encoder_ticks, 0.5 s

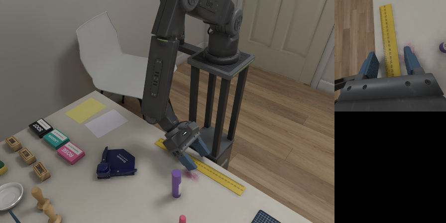R joints -5 56 105 77 52 25, 361 162 27, -3 76 -64, 100 4 -1, 57. Camera 788 434 632, -57 -52 -64, -66 75 -2
1990,2690,3240,2925,2636,2329,57

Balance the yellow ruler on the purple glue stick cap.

1990,2700,3234,2929,2634,2324,57
